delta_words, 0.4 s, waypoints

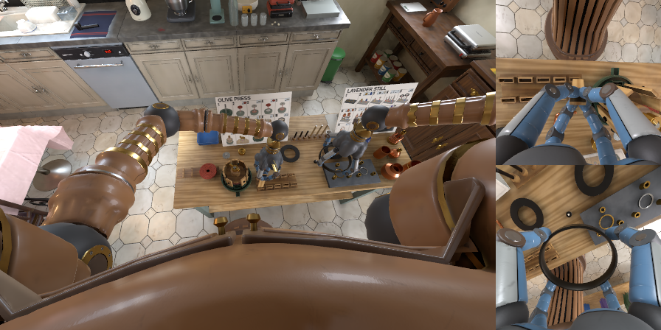R 414 722 371, -1 100 0, 37 0 -93, 140, tips 0 -80 179, 79 0 179, 0 80 179, -80 -1 179. L 78 818 315, -14 93 -33, -58 -35 -74, 6, tips 0 13 177, 11 3 176, -2 -13 177, -13 -3 177. Base. Camera 1743, 0 91 42, 100 0 0

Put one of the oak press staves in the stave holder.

R left 1 up 1 near 1 tipaway 0 close 15t500520498i465504495m500465496r536504495 L down 10 away 1 tipaway 1 close 6t498475482i470483476m509535471r535518471 B500500500
